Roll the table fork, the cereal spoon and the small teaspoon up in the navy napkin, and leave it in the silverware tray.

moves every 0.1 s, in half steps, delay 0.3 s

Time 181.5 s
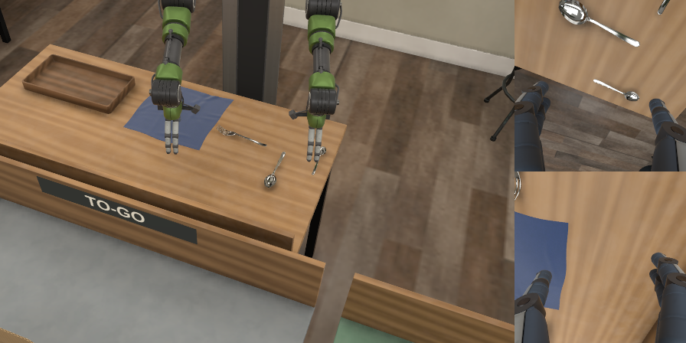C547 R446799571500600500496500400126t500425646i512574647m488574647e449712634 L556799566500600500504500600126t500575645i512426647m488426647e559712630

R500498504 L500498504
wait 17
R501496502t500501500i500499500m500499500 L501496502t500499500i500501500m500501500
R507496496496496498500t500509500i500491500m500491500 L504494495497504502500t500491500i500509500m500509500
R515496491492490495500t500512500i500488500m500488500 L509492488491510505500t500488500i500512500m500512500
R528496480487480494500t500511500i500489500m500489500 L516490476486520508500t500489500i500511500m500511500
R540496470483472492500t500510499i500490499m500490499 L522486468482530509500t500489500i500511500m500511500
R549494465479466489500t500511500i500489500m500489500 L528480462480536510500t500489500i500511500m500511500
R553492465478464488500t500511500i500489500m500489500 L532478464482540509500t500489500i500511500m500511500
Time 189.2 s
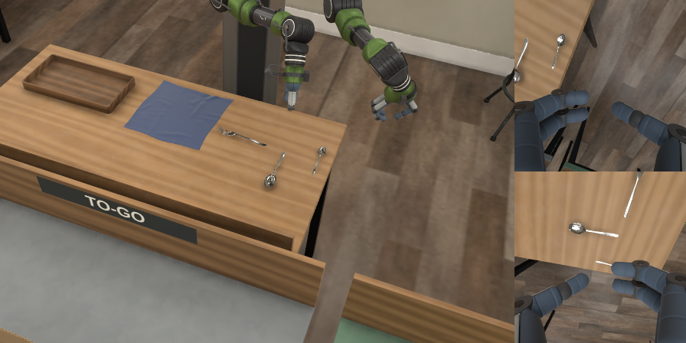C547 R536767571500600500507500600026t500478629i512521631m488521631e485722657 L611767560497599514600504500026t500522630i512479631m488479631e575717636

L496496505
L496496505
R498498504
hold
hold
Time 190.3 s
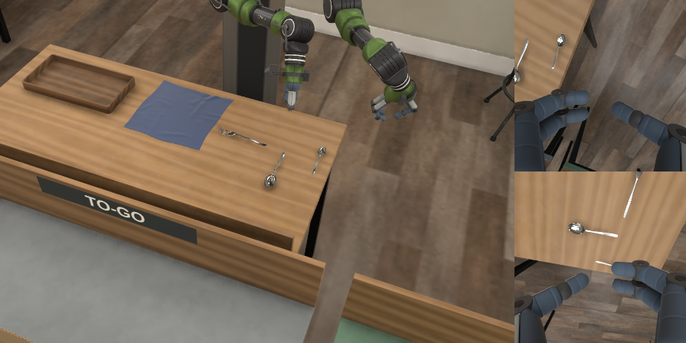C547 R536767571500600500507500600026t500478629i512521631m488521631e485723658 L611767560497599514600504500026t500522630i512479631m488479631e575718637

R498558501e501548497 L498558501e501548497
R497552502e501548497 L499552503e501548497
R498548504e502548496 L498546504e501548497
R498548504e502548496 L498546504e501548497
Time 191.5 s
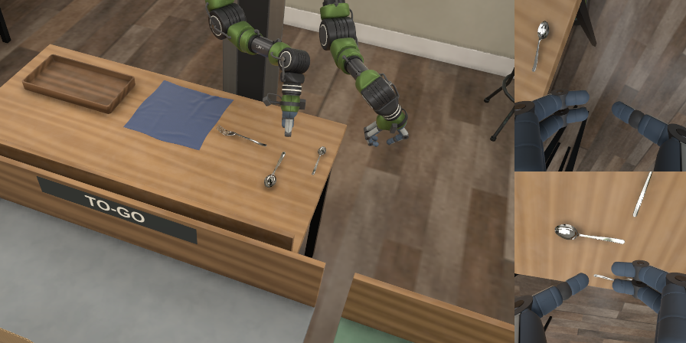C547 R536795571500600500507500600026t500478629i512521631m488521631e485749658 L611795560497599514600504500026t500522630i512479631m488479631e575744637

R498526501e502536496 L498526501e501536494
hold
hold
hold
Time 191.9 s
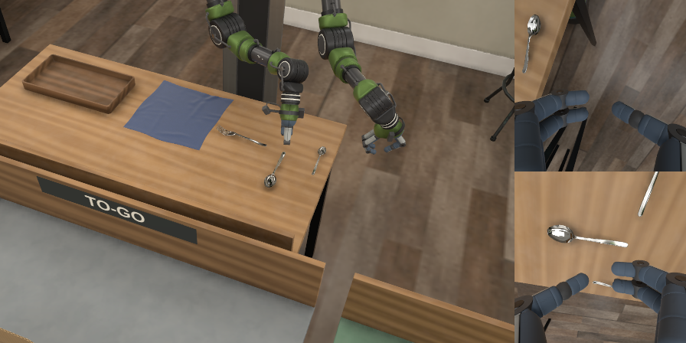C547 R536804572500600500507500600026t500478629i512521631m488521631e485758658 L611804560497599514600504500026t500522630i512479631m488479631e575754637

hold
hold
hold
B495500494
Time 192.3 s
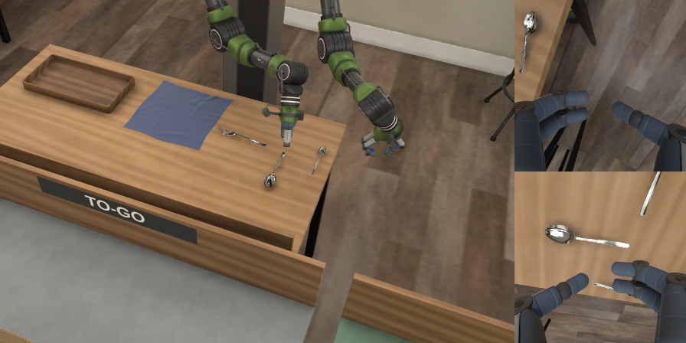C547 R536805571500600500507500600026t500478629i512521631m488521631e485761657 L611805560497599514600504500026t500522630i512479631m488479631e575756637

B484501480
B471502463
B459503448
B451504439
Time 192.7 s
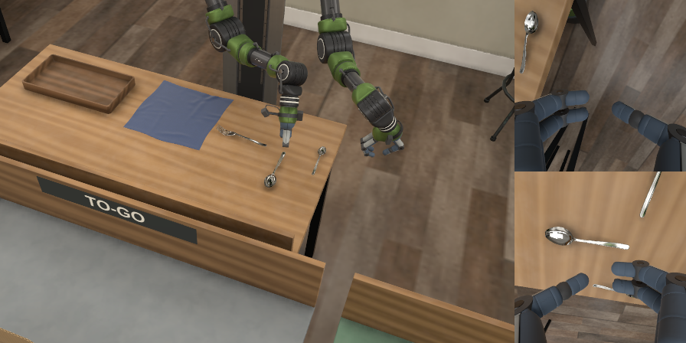C547 R534806572500600500508500600026t500478629i512521631m488521631e484761658 L609806560497599514600504499026t500522630i512479631m488479631e575756637

B448505434
B450505436
B455505443
B465503455
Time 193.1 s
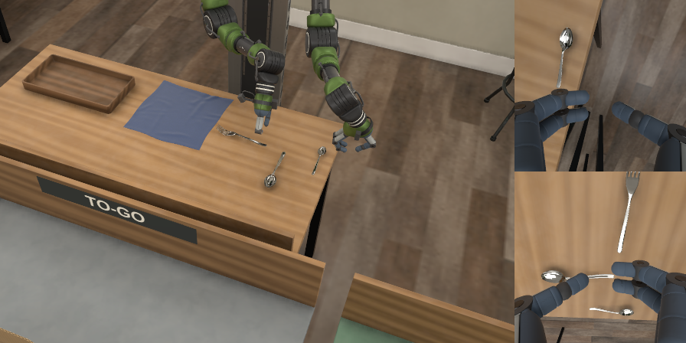C547 R513805589500600500524500597026t500478629i512521631m488521631e478761679 L585805565499599514598503483026t500522630i512479631m488479631e565757645

B477502470
B491501487
hold
hold
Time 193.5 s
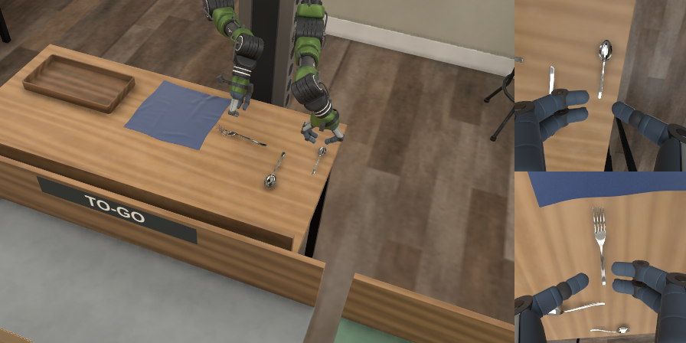C547 R496805607500600499539501592026t500478629i512521631m488521631e475761703 L563805572501599514594503467026t500522630i512479631m488479631e555756654

hold
hold
hold
hold
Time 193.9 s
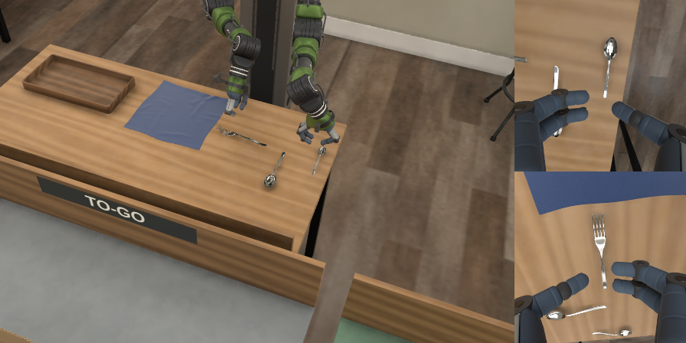C547 R494806607500600500540500592026t500478629i512521631m488521631e475761706 L561806571502599515594504466026t500522630i512479631m488479631e553756655

hold
hold
hold
hold
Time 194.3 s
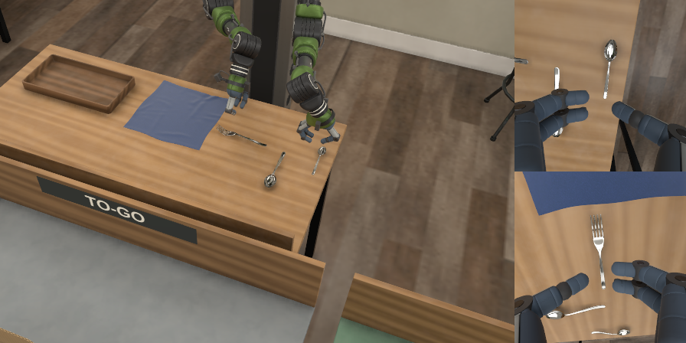C547 R495805608500600499540501592026t500478629i512521631m488521631e475761706 L561805572501599514594504466026t500522630i512479631m488479631e554756656

hold
E502500
E519497
E548493
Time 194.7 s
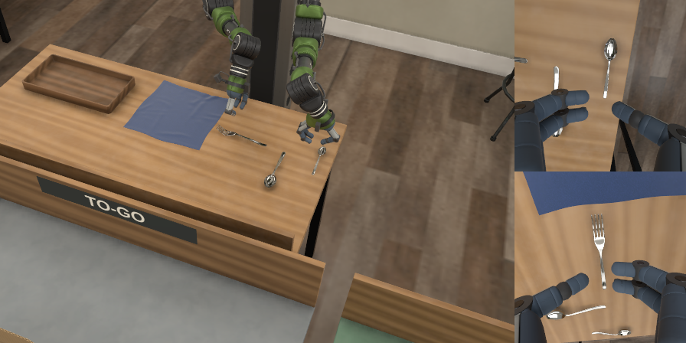C547 R494806608500600500540500592026t500478629i512521631m488521631e475761706 L561805572501599514594504466026t500522630i512479631m488479631e554756656

E579488
E596486
E593486
E568490
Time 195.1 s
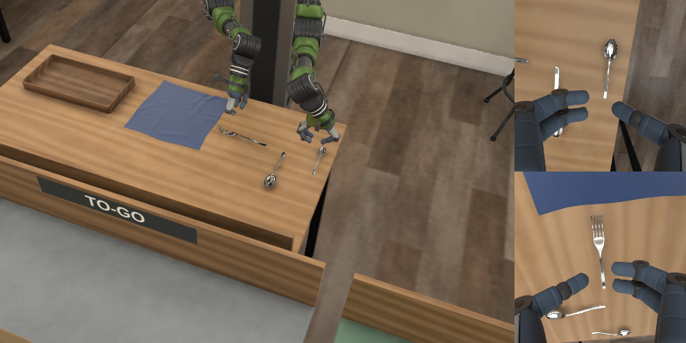C547 R494806608500600500540500592026t500478629i512521631m488521631e475761706 L561805572501599514594504466026t500522630i512479631m488479631e554756656

hold
hold
hold
hold
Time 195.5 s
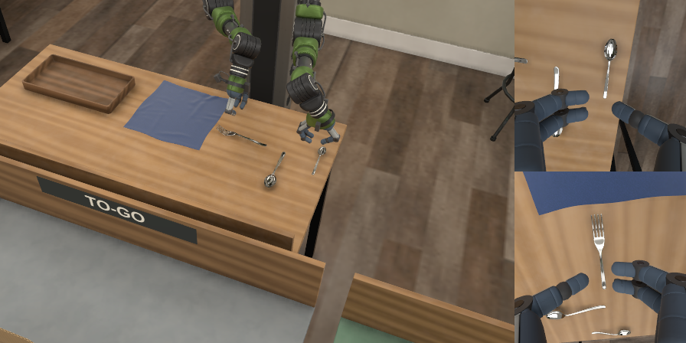C547 R495806608500600500540500592026t500478629i512521631m488521631e475761706 L561805572501599514594504466026t500522630i512479631m488479631e554756656

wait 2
R499500503 L499500503
R503514501 L502514499
R506534498 L504534498
R510566494 L509566494
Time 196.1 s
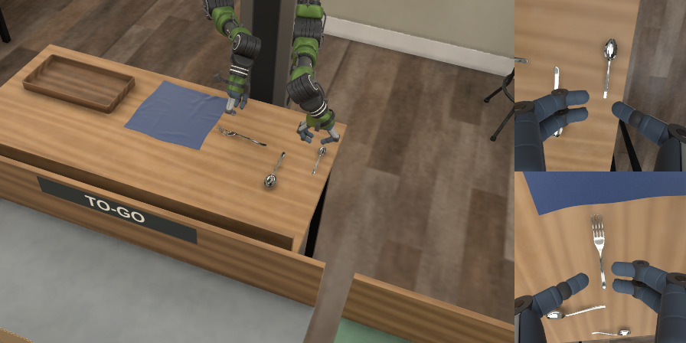C547 R494806608500600500540500592026t500478629i512521631m488521631e475761706 L561805572501599514594504466026t500522630i512479631m488479631e554756656

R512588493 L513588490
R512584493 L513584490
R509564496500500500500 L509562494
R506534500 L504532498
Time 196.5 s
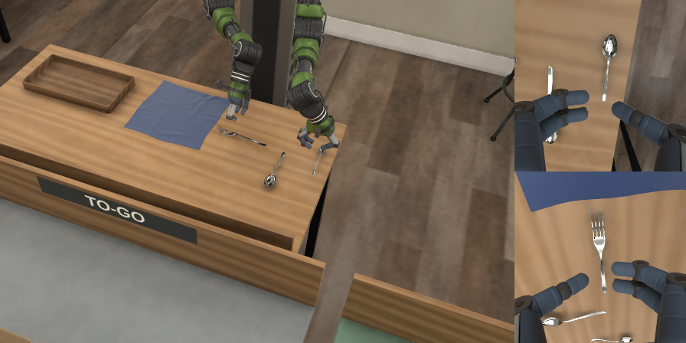C547 R496814607500600500540500592026t500478629i512521631m488521631e476761705 L562813571501599515594504466026t500522630i512479631m488479631e554756655

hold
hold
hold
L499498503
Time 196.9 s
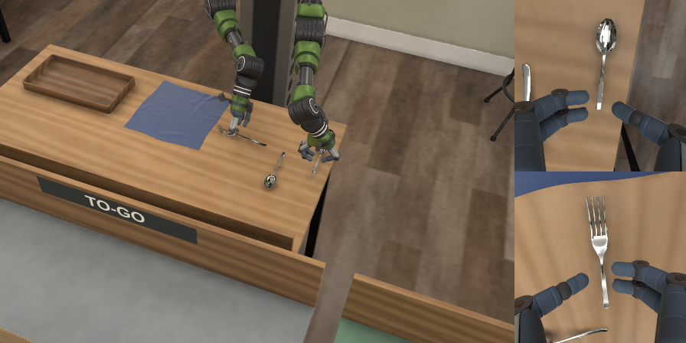C547 R497824605500600500540500592026t500478629i512521631m488521631e477759703 L564824569501599515594504466026t500522630i512479631m488479631e554753653

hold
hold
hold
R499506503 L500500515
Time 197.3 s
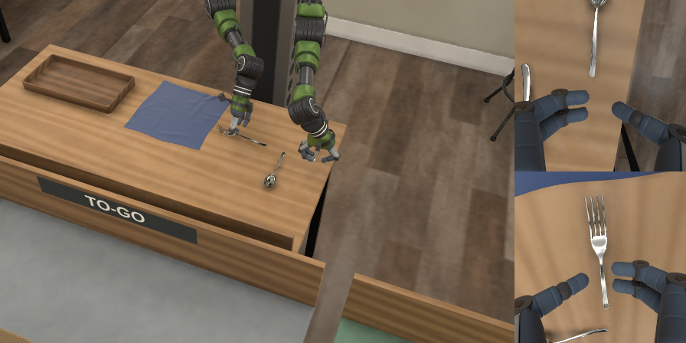C547 R498824606500600500540500592026t500478629i512521631m488521631e477759704 L564824569501599514594504466026t500522630i512479631m488479631e554753653

R500514500 L501504534
R502526499 L503514561500502500500
R504534498500498500500 L508520583
R503538503 L508530588
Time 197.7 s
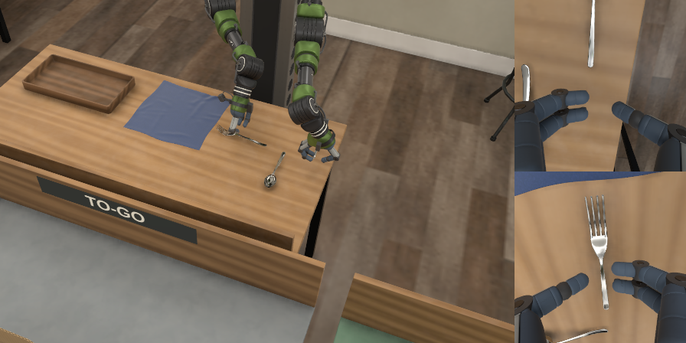C547 R498825606500600500540500592026t500478629i512521631m488521631e477759703 L564824570501599514594504466026t500522630i512479631m488479631e554754653

R502534504 L507536575
R499526503 L502536547
R498518501 L500532522
R498512501 L499522507
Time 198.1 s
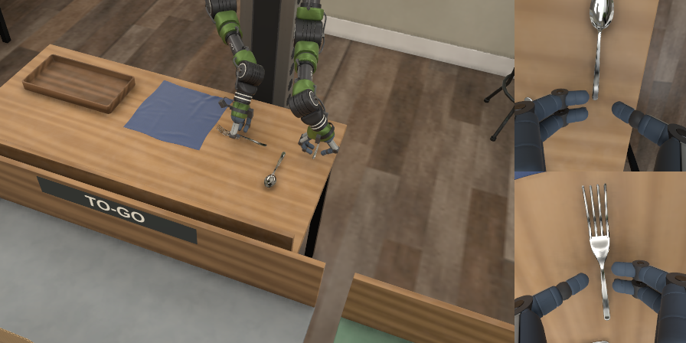C547 R498832605500600500539500592026t500478629i512521631m488521631e478757701 L565829584501599514594504465026t500522630i512479631m488479631e556764666

L501514502
R499502503
Rt500499501
hold
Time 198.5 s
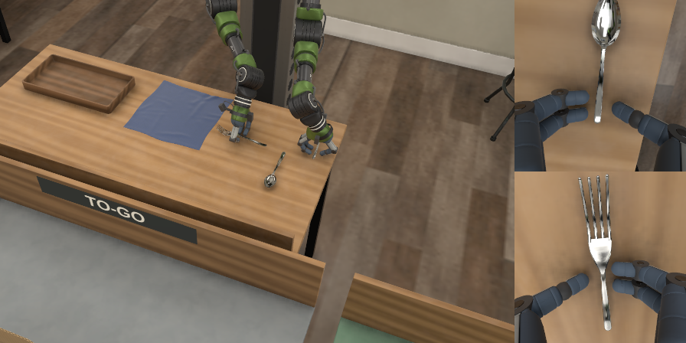C547 R498835605500600500539500592026t500478629i512521631m488521631e478756700 L565834588502599514594504465026t500522630i512479631m488479631e556767671

Rt500498501 Lt500502501
hold
Rt500503501i500496500m500496500 Lt500497501i500504500m500504500
Rt500504501i500495500m500495500 Lt500496501i500505500m500505500
Ri500495500m500495500 Li500505500m500505500
Rt500505500i500495500m500495500 Lt500495500i500505500m500505500
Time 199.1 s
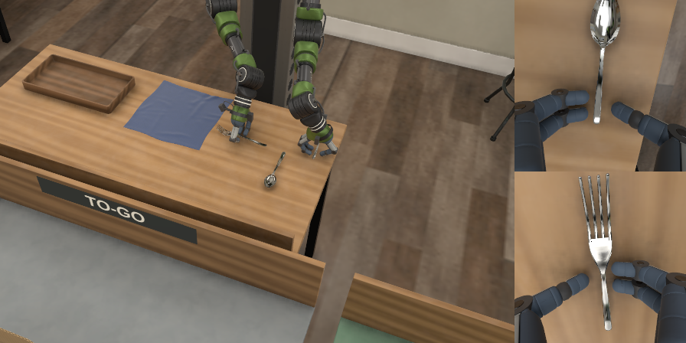C547 R498835605500600500539500592026t500478629i512521631m488521631e478756700 L566835587502599514594503465026t500521629i512479631m488479631e556767671

Rt500505500i500495500m500495500 Lt500495500i500505500m500505500
Rt500505500i500495500m500495500 Lt500495500i500505500m500505500
Rt500504500i500495500m500495500 Lt500496501i500505500m500505500
Rt500504501i500495500m500495500 L497500503t500496501i500505500m500505500
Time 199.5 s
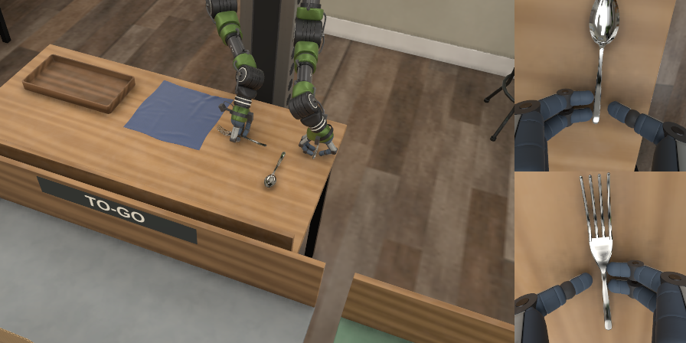C547 R498835605500600500539500592015t500483629i512516631m488515631e478756700 L566835587502599514594503465015t500516629i512485631m488485631e556767671

Rt500504501i500495500m500495500 Lt500496501i500505500m500505500
Rt500499501i500499500m500495500 Lt500495500i500505500m500505500
Rt500501499i500499499m500499499 Lt500495500i500505500m500505500
Rt500503498i500498498m500498498 Lt500500499i500501499m500501499
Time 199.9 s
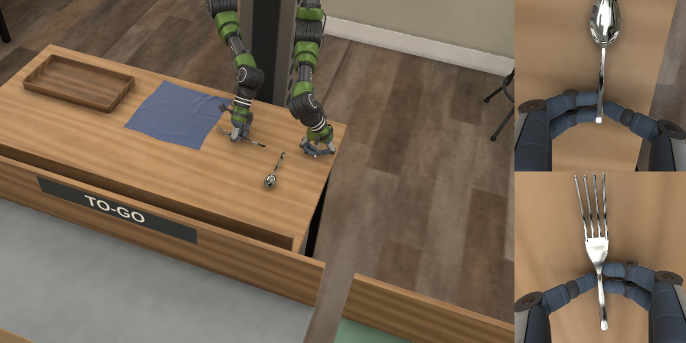C547 R498835605500600500539500592006t500488629i512511631m488511631e478756700 L566835587502599514594503465005t500512629i512490631m488489631e556767671

Rt500506496i500496497m500497497 Lt500498498i500502498m500502498
Rt500505497 Li500503497m500503497
Ri500496498 Lt500496498i500504498m500504498
hold
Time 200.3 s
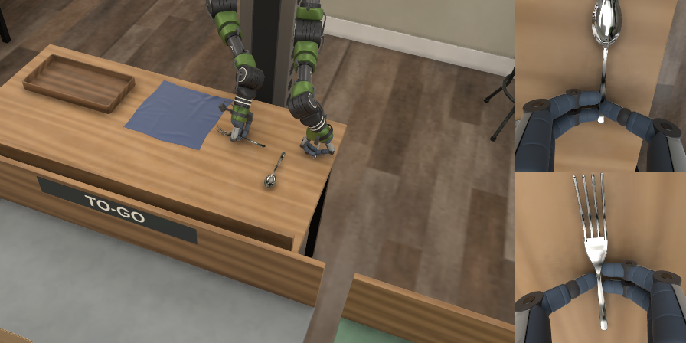C547 R498835605500600500539500592004t500488629i512510631m488509631e478756700 L565835587502599514594503465000t500509629i512492631m488492631e556767671

Li500504498
R499496503 L499496503
R499490503 L499490503
R499476503 L499480503
R499458503 L499468503
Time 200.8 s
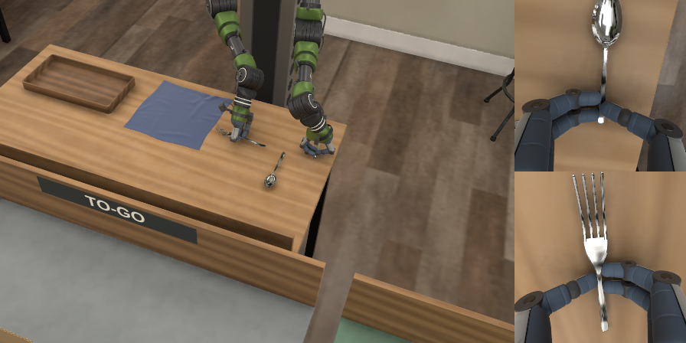C547 R498835605500600500539500592003t500489628i512509630m488509630e478756700 L565835587502599514594504465000t500509628i512492631m488492631e556767671

R494426507 L499444503
R486404512 L494424502498500501500
R459412532 L472420501495496504500
R431442554500502500500 L444432499491490510500
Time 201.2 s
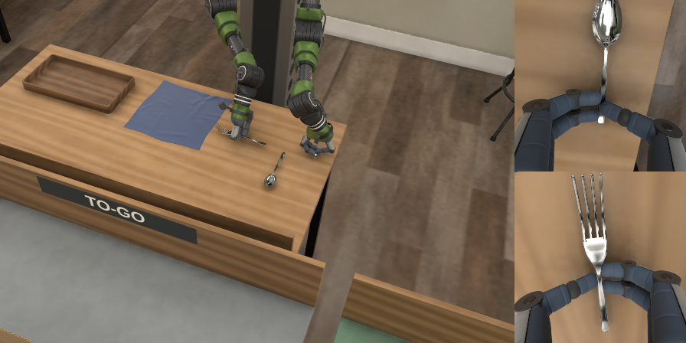C547 R498833605500600500539500592003t500489628i512509630m488509630e478757701 L565833587502599515594504465000t500509629i512492631m488492631e556767672

R408472570 L410460496485482517500
R399488576 L387484494483478522500
R397496576 L376502497480476525500
R398500578 L374506499480474525500
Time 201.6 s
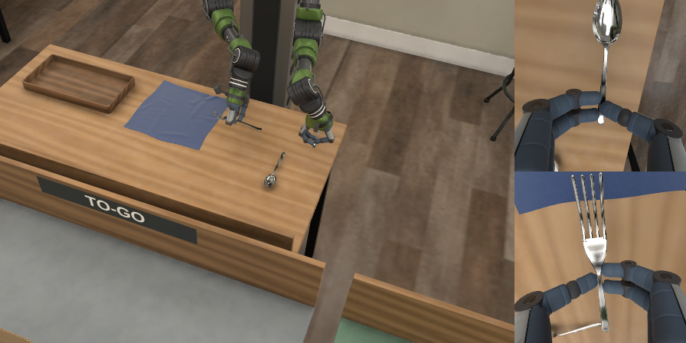C547 R492818609500600500540500592003t500489628i512509630m488509630e473763709 L561820587499599511594505468000t500509629i512492631m488492631e555767673

R400500578 L374506504483472526500
R400500578500502500500 L374502508485470526500
R400500578 L373500513487470527500
R397500576 L374498519487470527500
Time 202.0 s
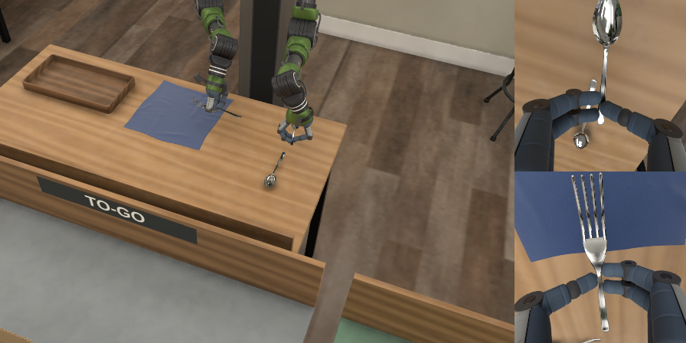C547 R474816623500600500540500592003t500489628i512509630m488509630e465772724 L540818586484599498597515480000t500509629i512492631m488492631e551768674

R399506576501502502500 L376498525492468527500
R405518573 L378498530493466526500
R428552557 L381496536495464526500
R454580536 L388496537497466525500
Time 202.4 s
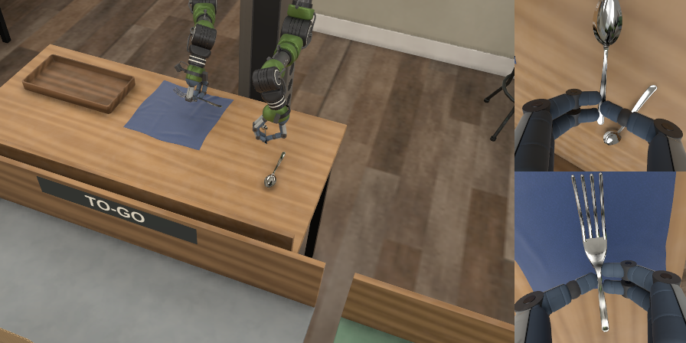C547 R456816636501600499541500591003t500489628i512509630m488509630e459776738 L517819587470594485595530496000t500509629i512492631m488492631e546769677

R481582516 L410496533499472520500
R494566507 L436498524500480515500
R501540502 L467498514
R501522502500500500500 L486498508
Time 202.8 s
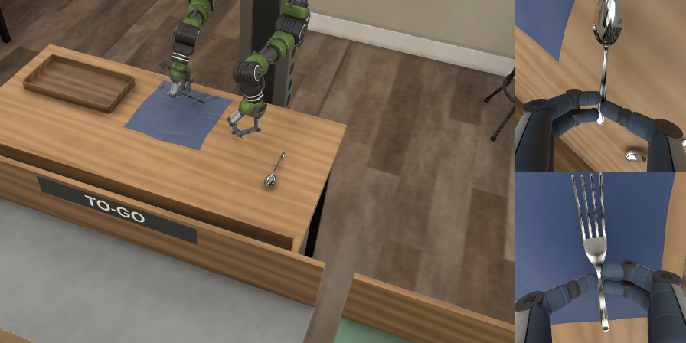C547 R442824647500600500542500591003t500489628i512509630m488509630e457778748 L495818592460588474588544515000t500509629i512492631m488492631e542769680

R501510502 L499496503501500502500
R501502502 L501498502
hold
hold
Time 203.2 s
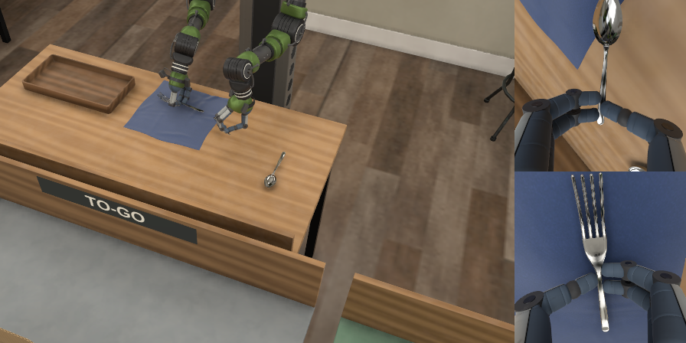C547 R441834647500600500542500591003t500489628i512509630m488509630e457778750 L486818595457585470584550523000t500509629i512492631m488492631e540769682

hold
hold
R502498499 L503498501
hold
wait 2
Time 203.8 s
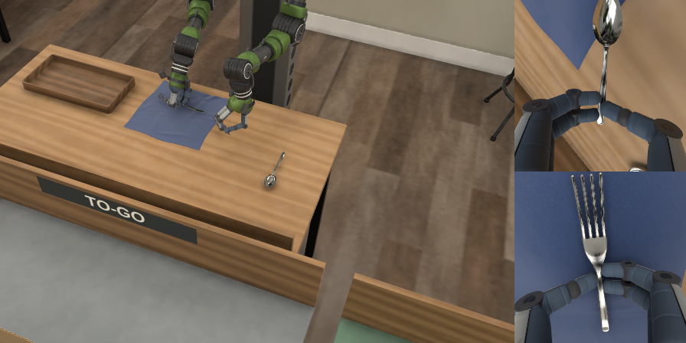C547 R441834647500600500542500591003t500489628i512509630m488509630e457778749 L486818595457585471584550523000t500509629i512492631m488492631e540769682

R501500502t500503499i500498499
Rt500501500i500499500m500499500
Rt500499500i500501500m500501500
Rt500498500i500502500m500502500
Rt500497499i500503499m500504499
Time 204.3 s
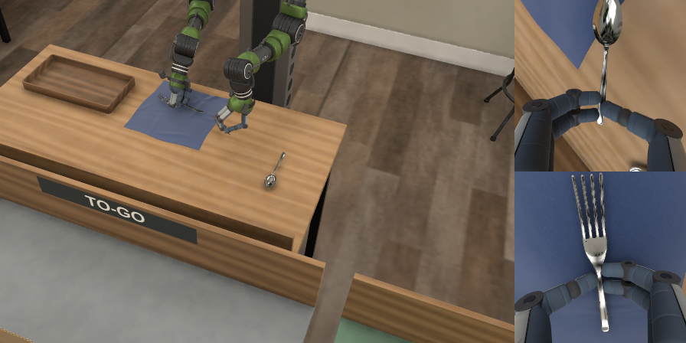C547 R441834647500600500542500591003t500489628i512509630m488509630e457778749 L486818595457585471584550523000t500509629i512492631m488492631e540769682

Rt500496500i500505500m500505500
Rt500493500i500508500m500508500
Rt500494501
Ri500505500
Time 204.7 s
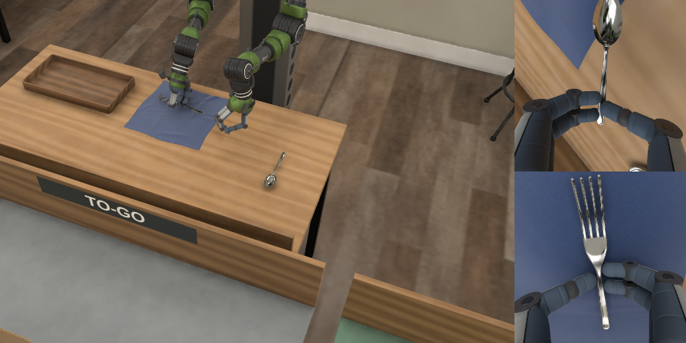C547 R441834647500600500542500591007t500487628i512511630m488511630e457778749 L486818595457585471584550523000t500509629i512492631m488492631e540769682

hold
R501498502
R501492502
R501482502 L499498503
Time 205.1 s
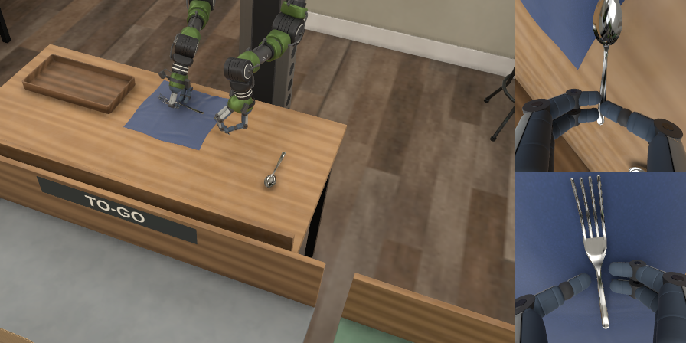C547 R441834647500600500542500591022t500480629i512519630m488519630e457778749 L486818595457585471584550523000t500509629i512492631m488492631e540769682

R501456502 L489498509501494502500
R501428502 L473498519502488506500
R495404509 L450498537504478509500
R483396518500504500500 L431498552507472512500
R463416537500516500500 L417498566507466512500
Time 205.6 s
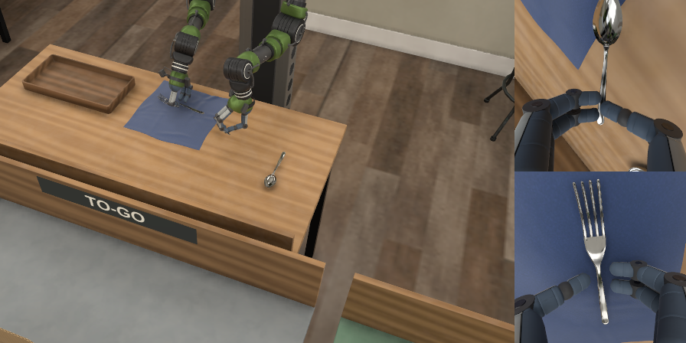C547 R441831647500600500542500591022t500480629i512519630m488519630e457778749 L486818595457585470583550523000t500509629i512492631m488492631e540769682

R444442553500528500500 L415500573509462511500
R427468569500538500500 L418502581511462511500
R417480577500540500500 L424502585515462509500
R415488582502542499500 L432502593516462507500
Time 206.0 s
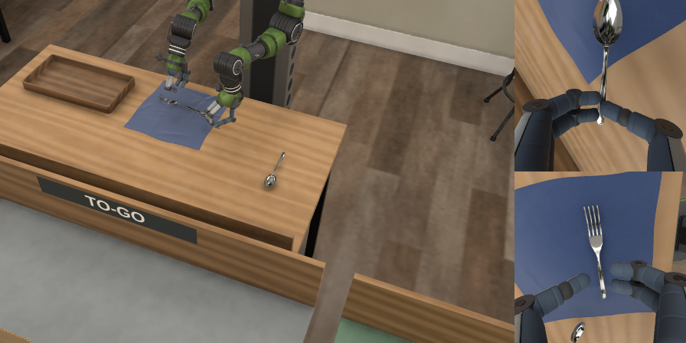C547 R438814650500600500544500590022t500480629i512519630m488519630e457778749 L474818603457584466575554538000t500509629i512493631m488492631e537770685

R413490583503542501500 L440502596517462504500
R413488583501542502500 L446504602517462500500
R415488582501540502500 L454506603518462497500
R415488582501540502500 L461512596519466494500
